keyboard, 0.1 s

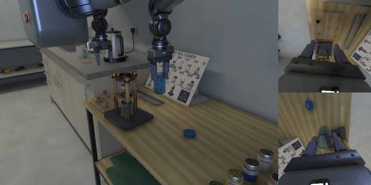R 82 293 891, 0 100 0, -85 0 -53, 51. L -201 304 1199, 8 99 -15, 88 0 47, 63. Base. Camera 1312, -1 38 93, 100 2 0

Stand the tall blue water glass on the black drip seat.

R> a15 r13 w14 x4
